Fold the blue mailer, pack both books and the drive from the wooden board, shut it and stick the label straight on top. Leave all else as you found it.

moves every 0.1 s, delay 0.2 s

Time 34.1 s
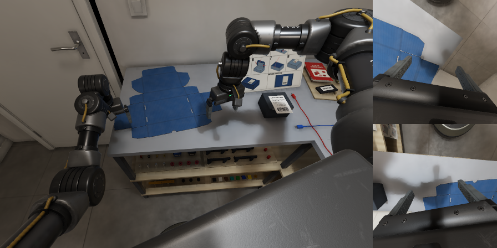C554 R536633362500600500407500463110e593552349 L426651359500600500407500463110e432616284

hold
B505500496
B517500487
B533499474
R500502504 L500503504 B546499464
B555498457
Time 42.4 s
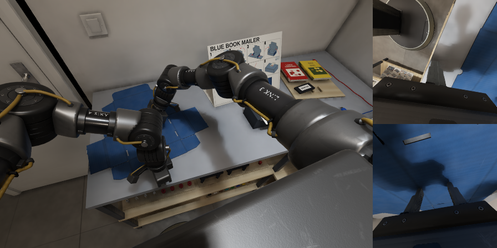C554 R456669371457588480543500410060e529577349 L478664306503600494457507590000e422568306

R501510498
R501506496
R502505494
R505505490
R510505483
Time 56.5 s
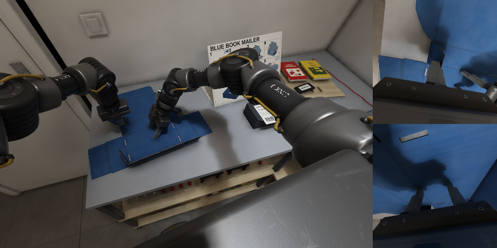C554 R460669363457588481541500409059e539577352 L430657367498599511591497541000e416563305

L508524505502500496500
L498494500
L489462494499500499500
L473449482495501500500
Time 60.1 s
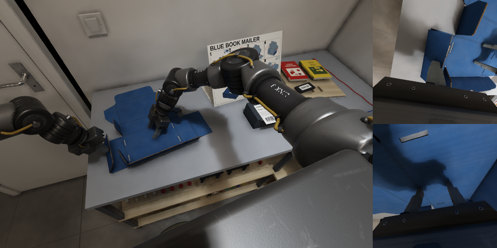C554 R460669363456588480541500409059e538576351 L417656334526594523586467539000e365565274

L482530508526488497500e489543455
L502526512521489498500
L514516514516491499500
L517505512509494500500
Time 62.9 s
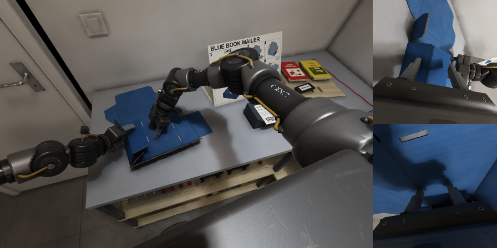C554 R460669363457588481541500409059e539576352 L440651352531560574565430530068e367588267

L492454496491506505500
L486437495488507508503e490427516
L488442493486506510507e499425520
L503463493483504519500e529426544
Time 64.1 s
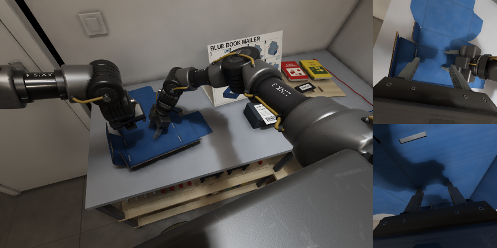C554 R461667362457588480541500409060e540575351 L450639352487591540591495541075e408551302

R532472491501500496460 L501558500e513538499
R539474491502500495471 L499546500
R541477490502500495500 L500530499
R541479487502499495500 L499518500
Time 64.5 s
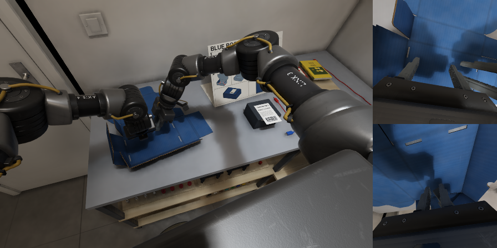C554 R467656361459589482541500409022e550565355 L452659354482591538591501541075e418567305

R541482481502499495500 L499514499
R540489473501500495500 L498512499
R540497467501500495500e531491498
R540502463501500495500e529494497
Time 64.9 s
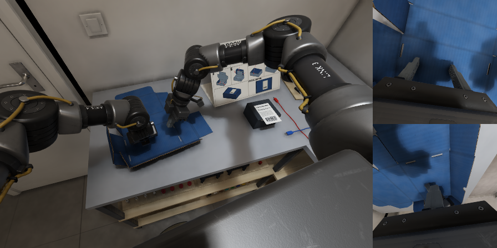C554 R484647356466593485541501409000e564558356 L452669355482590539591500541074e419572305

R538503462501500495500e525496496
R536509465501500495500e521504496
R532519472501499496500e516511496
R524537484e512524496
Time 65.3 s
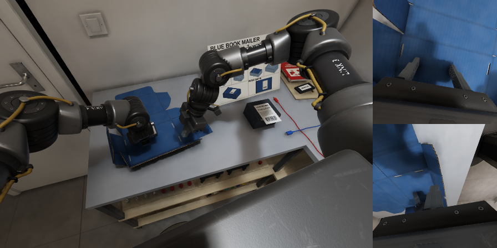C554 R500645341471595488541501409000e576555355 L452669355482590540591500541074e419572305

R516549497e509531496
R505547515
R496534530500499500500
R496518536502491501500
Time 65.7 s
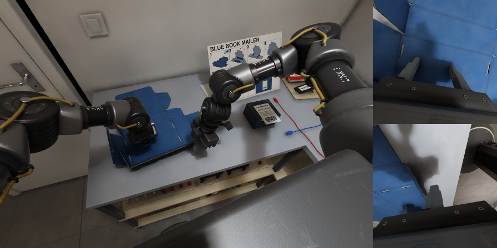C554 R510658333475596489542500409000e581563353 L452669355482590540591500541074e419572305

R500507535505483502500
R500501535506478503500
R494501534506477503500
R485501531506476503500
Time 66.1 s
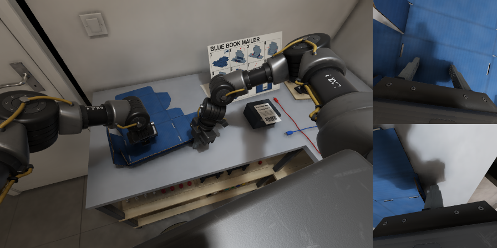C554 R510667345475596488552503414000e580567353 L452669355482590539591500541074e419572305

R478501526506476502500
R472501520507476502500e468493505
R469501513507477503500e465494505
R467501505506477503500
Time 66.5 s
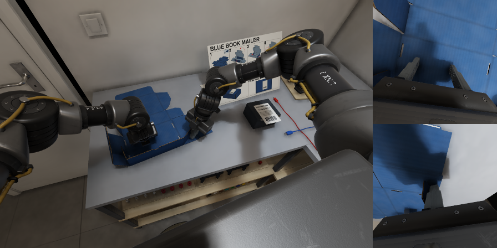C554 R506667356475596488576512436000e573566354 L452669355482590540591500541074e419572305

R467501498506477503500
R469501489506477503500
R473501481506477503500
R480501475506477503500
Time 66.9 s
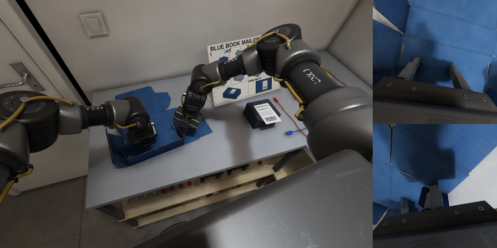C554 R495667359475596488590518460000e560564356 L452669355482590540591500541074e419572305

R485501477506475502500
R489498500508472500500
R490495529509470497500
R494493548509472495500
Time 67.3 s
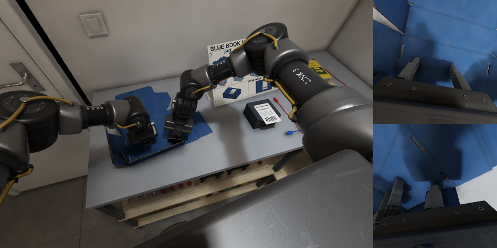C554 R485667350475596489597525497000e552563356 L452669355482590540591500541074e419572305

R499494552508476493500e473493496
R510496553506486493500e484501498
R520498554505494492500e490506498
R526500556504499491500e487508497
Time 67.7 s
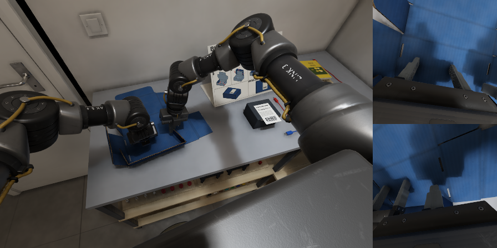C554 R483664364485599493592517536000e542558355 L452669355482590539591500541074e419572305

R526502555504500491500e482512495
R526508554505501490500e473521492
R525513550505501489500e462529485
R517511533504500491500
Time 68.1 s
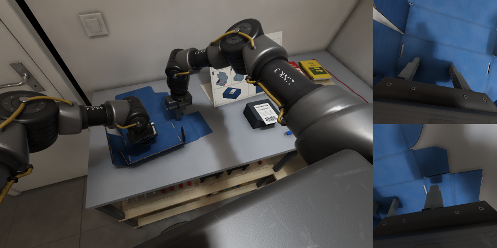C554 R492663385496600498591505542000e536561353 L452669355482590540591500541074e419572305

R507506517
hold
R500502502
hold
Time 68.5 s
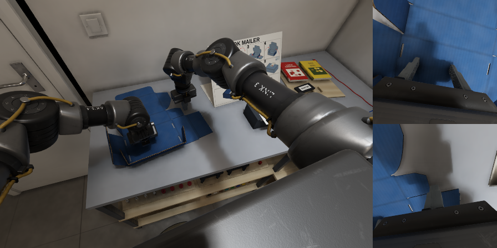C554 R499666398506600502591493542000e525570349 L452670355482590539591500541074e420572305

hold
hold
R499503503
hold
R498503502
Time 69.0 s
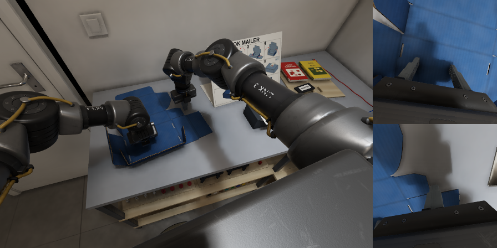C554 R499666398507600503591493542000e525570349 L452670355482590540591500541074e419573305

hold
hold
hold
R499511501
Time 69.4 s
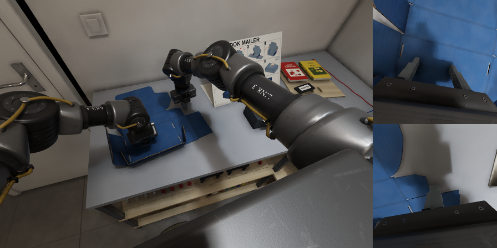C554 R499667399507600503591493541000e524571348 L452670355482590540591500541074e419573305

R497519501
R494518499
R491507499500501501500
R492500499
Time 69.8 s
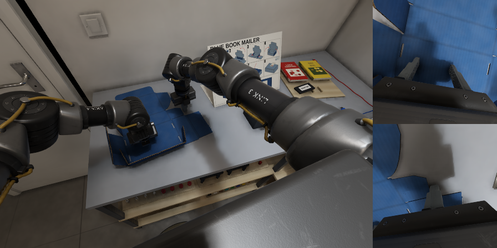C554 R498671398507600503591493542000e522574347 L452670355482590540591500541074e419572305

R495497500
R495491499 L499512499
R493485499
R490479497e504485505
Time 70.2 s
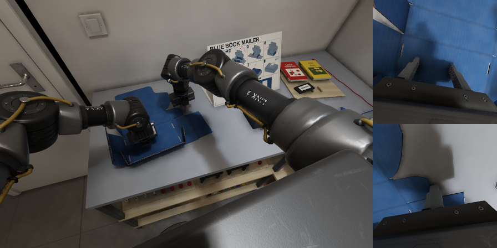C554 R497671398507600503591493540000e521575346 L452670355482590539591500541074e419572305

R485475495
R480475493500499501500
R474478490502499502500
R469482488502499505500
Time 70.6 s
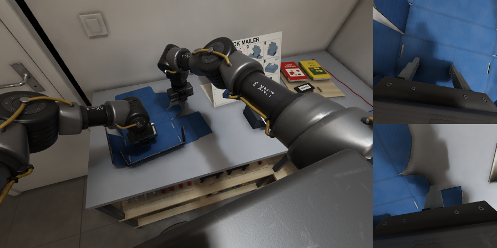C554 R495661397507600504591492540000e523569348 L452670355482590540591500541074e419573305

R465488486502499507500
R464496486501500507500
R465502486501500507500
R466510487501500508500
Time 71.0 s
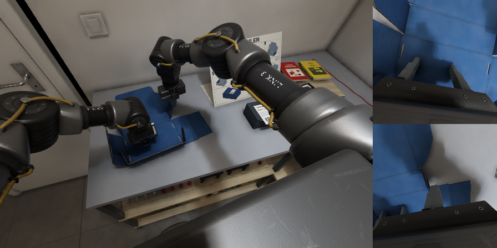C554 R484654392502600507591496541000e525561350 L452670355482590540591500541074e419573305

R471518488501500508500
R476524491500500507500
R480528493499500506500
R486530496498500504500
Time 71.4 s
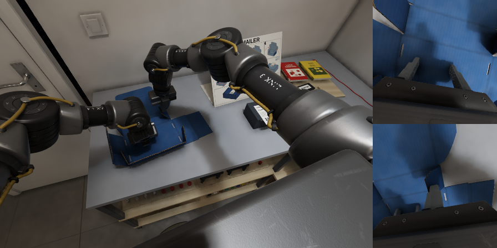C554 R473657387493599509591503541000e524563350 L452670355482590540591500541074e419573305

R491525497498500503500
R501495501
R512462505499500500500
R532449510496500497500
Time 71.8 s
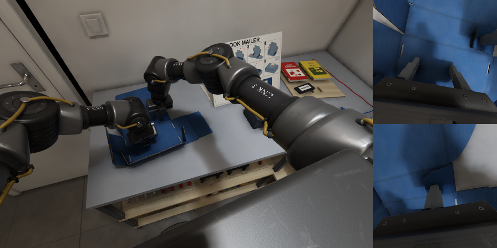C554 R467667384486599507591510541000e521571347 L452670355482590540591500541074e419573305

R549459510493499494500
R562477509493499492500
R566490506495499492500
R568505501498500493500
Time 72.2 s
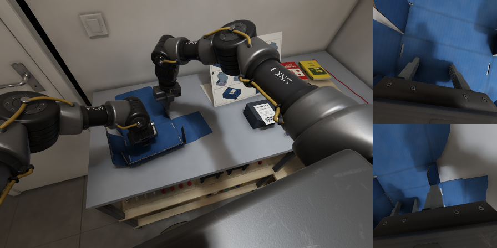C554 R481650387491600502591508541000e531560352 L452670355482590540591500541074e419573305

R569515498500500494500e554498507
R568522496501500495500e554502504
R565525496501500496500e550505502
R552533494501500496500
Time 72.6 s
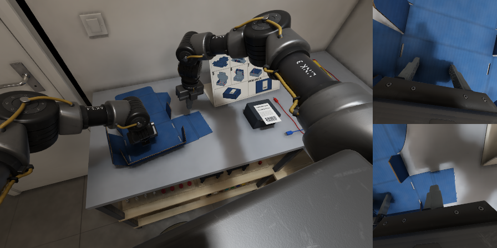C554 R507652386499600500591500541000e550556356 L452669355482590540591500541074e419572305

R538542492501500495500
R520541493501500496500
R507531497
R496517498
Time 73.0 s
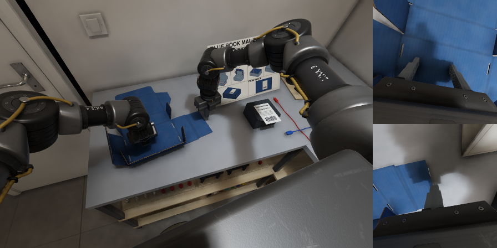C554 R526666383505600502591494541000e565561356 L452669355482590540591500541074e419572305

R493507498
R492501498
R494497499
R494491499
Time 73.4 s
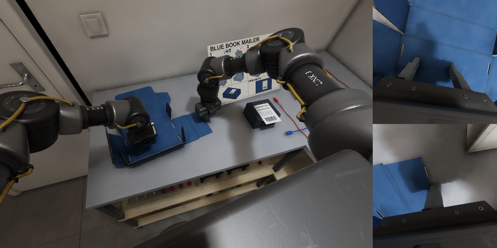C554 R526671382506600503591493541000e564566356 L452669355482590540591500541074e419572305

R493485498
R489480497
R485476495
R480476492
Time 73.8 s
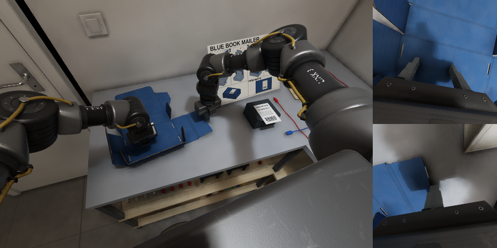C554 R526667382507600503591492541000e564564356 L452669355482590539591500541074e419572305

R475478490498500505500
R469488491499500522500
R467498493500501541500
R474510501504505551500
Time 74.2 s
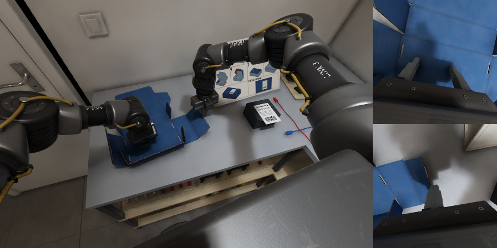C554 R520657379504600503591495540000e564558356 L452669355482590540591500541074e419572305

R484513510509510551500e587547465
R485509514513514542500
R480503513514514532518
R480499508508510520500
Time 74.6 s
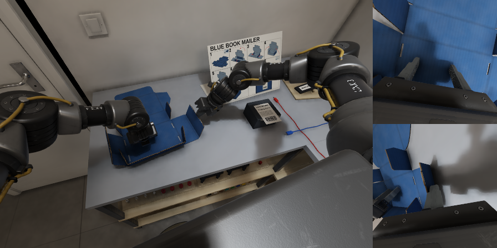C554 R511660380445583513581547535000e594569348 L451669355482590540591500541074e418572304

R485500502502505514538
R488497500497502512500
R487497497495500513526
R484496496494500514500
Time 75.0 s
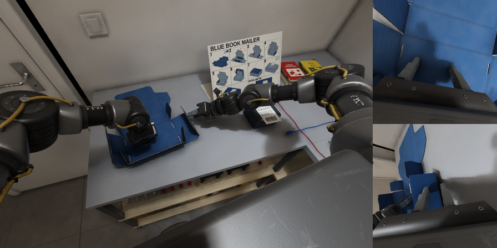C554 R506660382429565527570564531036e603581341 L452669355482590540591500541074e419572305

R481497494494500514508
R475493491495500509500
R469489488498500504504
R467486487
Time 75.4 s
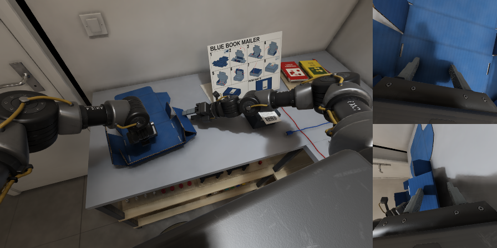C554 R500658379418553523557578526060e603585339 L452669355482590540591500541074e419572305

R468487488500500499504
R471489489501500496500
R470492488503499493500e478492513
R472497489504499492500
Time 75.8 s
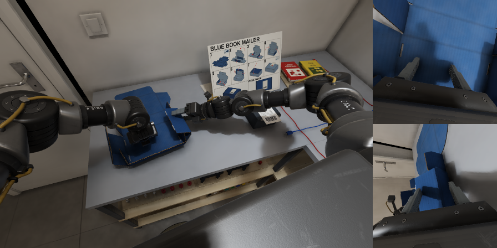C554 R489652374418552523557579525068e599587341 L452669355482590540591500541074e419572305

R474496490503499492500
R487478497501498490500
R499455503499495487503
R508441509498493486500
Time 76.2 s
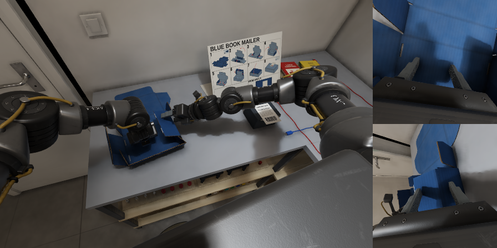C554 R479650370424560525565571529068e591584345 L452669355482590540591500541074e419572305

R510443510496495484540e489437514
R504462515489507480539e464442516
R496483520482521475500e436449517 Le502505499
R490497522479531472500
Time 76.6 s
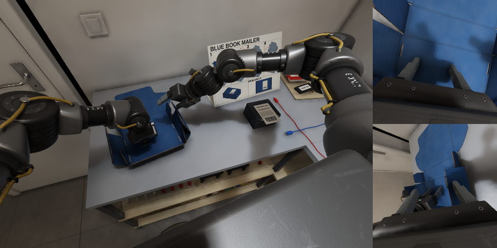C554 R482629372435574518575558532092e588565351 L452669355482590540591500541074e419572305

R490501521479534472500
R492504519483538480500
R493509518487544489500
R494515517491547495500
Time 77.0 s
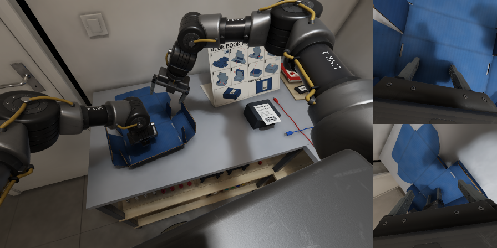C554 R479627379471595514594531485110e561549356 L452670355482590540591500541074e420572305

R494518516492547496500e460506494
R493520514493547496500e456499491
R493517513494544496500e458500490
R495511509496529498500e473503493
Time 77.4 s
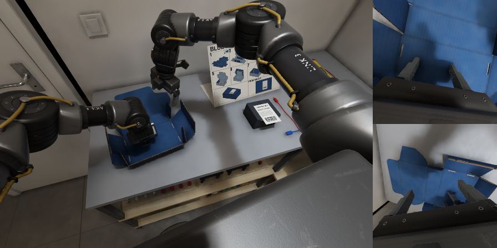C554 R476632385487598514568519429110e542550355 L452669355482590540591500541074e419572305

hold
R500503503500502500500
hold
hold
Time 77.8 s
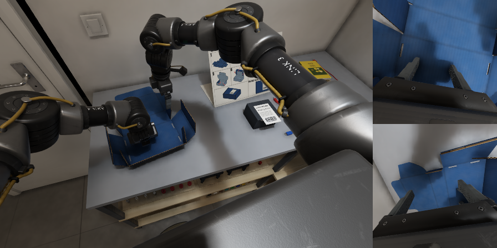C554 R475636387494599512540514410110e531551352 L452670355482590540591500541074e420572305

R501519503
R504538505
R508551506
R508548507
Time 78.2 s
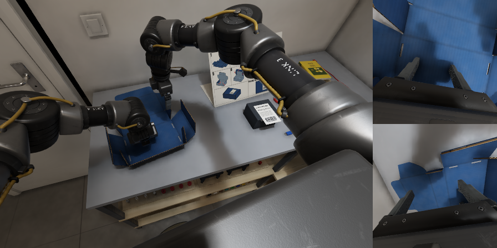C554 R476640388494599513541514410110e531552352 L452670356482590540591500541074e420572305

R509546505
R510542504
R509525498499500500500
R508506491498500499500
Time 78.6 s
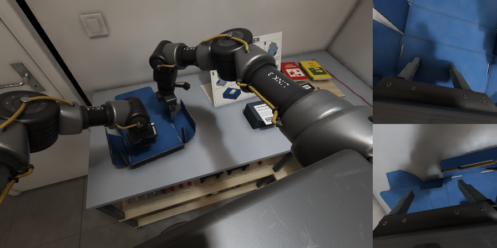C554 R479658389494599512541514410110e530564352 L452670355482590540591500541074e419572305

R506488486494500498500
R508481484490500495500
R509479480486500493500
R510480477484499493500e485481498
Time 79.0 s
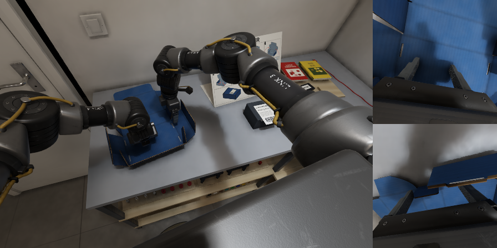C554 R482659385496600508541509409110e533567352 L452670355482590540591500541074e419572305

R513482473484498493500e489479499
R515487472486497494500e496482500
R516495471489497495500e506488501
R516502473493497497500e514490505
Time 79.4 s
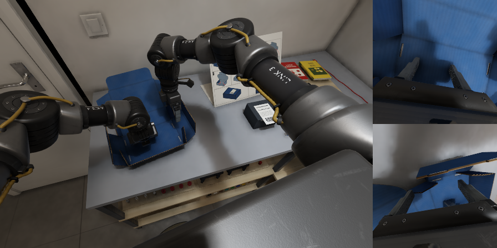C554 R486650377504599491542490410110e530559352 L452670355482590539591500541074e420572305

R514511475500498500500e525492507
R512516478505499502485
R507517485507499504500
R501514494507499504469
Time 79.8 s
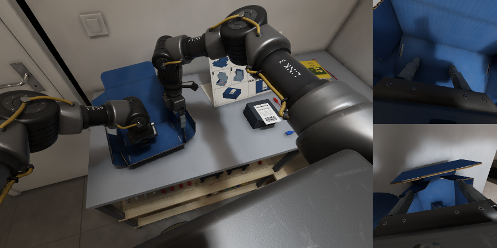C554 R491649367505599489545487412110e536553354 L452669356482590540591500541074e419572305

R497511499506500503500
R496513499504501502477
R496515500502502501500
R496516501501503501490
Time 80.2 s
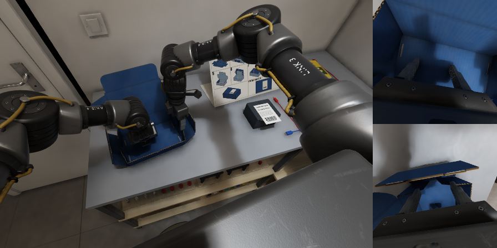C554 R492651365501600498546498411073e543554355 L452669355482590540591500541074e419572305

R496517501500504500500
R497516501499504500500
hold
L499509499
